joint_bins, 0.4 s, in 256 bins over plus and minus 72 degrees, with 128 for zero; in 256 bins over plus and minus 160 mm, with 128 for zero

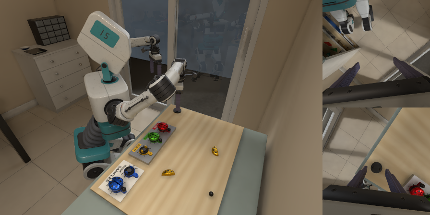R joints -35 143 53 103 -49 84 79, 414 -193 59, 0 0 -100, -49 -87 0, 68. L joints 126 40 -99 93 -62 103 -126, 440 201 89, 0 0 -100, 0 100 0, 128. Torso joints 104. Base. Camera -49 -956 672, 34 74 -58, 91 -42 -1

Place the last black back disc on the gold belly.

118 123 135 133 119 128 133 57 128 128 128 128 128 128 128 255 126 128 128 128
